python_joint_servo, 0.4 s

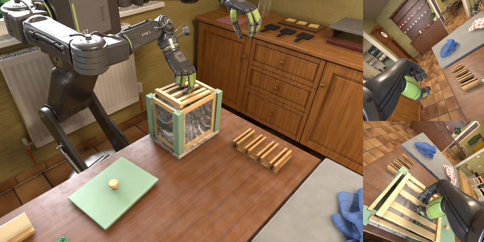R joints 84 6 -91 97 47 -101 100, 475 44 216, 0 -6 -100, 98 -21 1, 9, tips 16 33 124, 24 57 125, 6 58 125, -10 43 56, -22 42 51. L joints 74 63 -59 107 57 -59 35, 582 284 362, 34 -6 -94, -93 16 -34, 24, tips 16 -27 124, 21 -66 125, 4 -66 125, -13 -67 122, -28 -69 109. Torso joints 453. Base. Camera 947 -663 720, -45 66 -60, 83 56 -1
right.servo_j([1.462, 0.101, -1.586, 1.700, 0.824, -1.755, 1.742])
right.gripper.move(0.009)
right.move_thumb(0.016, 0.033, 0.124)
right.move_index(0.024, 0.057, 0.125)
right.move_middle(0.006, 0.058, 0.125)
right.move_ring(-0.010, 0.043, 0.056)
right.move_little(-0.022, 0.042, 0.051)
left.servo_j([1.299, 1.098, -1.026, 1.859, 1.001, -1.038, 0.614])
left.gripper.move(0.024)
left.move_thumb(0.016, -0.027, 0.124)
left.move_index(0.021, -0.066, 0.125)
left.move_middle(0.004, -0.066, 0.125)
left.move_ring(-0.013, -0.067, 0.122)
left.move_little(-0.028, -0.069, 0.109)
torso.move(0.453)
base.move(0.000, 0.000, 0.000)

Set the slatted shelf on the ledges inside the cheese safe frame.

right.servo_j([1.436, 0.133, -1.583, 1.731, 0.795, -1.718, 1.769])
right.gripper.move(0.000)
right.move_thumb(0.018, 0.047, 0.119)
right.move_index(0.022, 0.050, 0.123)
right.move_middle(0.006, 0.052, 0.122)
right.move_ring(-0.011, 0.043, 0.056)
left.move_thumb(0.015, -0.027, 0.124)
left.move_index(0.022, -0.066, 0.125)
left.move_little(-0.027, -0.069, 0.109)
